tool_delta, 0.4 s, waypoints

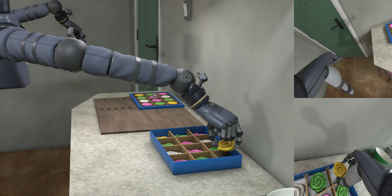R 227 369 942, 17 98 11, 84 -9 -53, 32, tips 15 14 125, 15 77 125, 6 45 63, -10 42 56, -22 42 51. L -390 171 1908, 0 100 0, -68 0 -73, 96, tips 15 12 123, 21 -106 124, 4 -106 125, -13 -107 122, -28 -104 102. Base. Camera 436, 0 24 97, 100 0 0

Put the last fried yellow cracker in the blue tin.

R496498517500501500485t500511499i501490499m500500500r500500500l501499501 L500500500
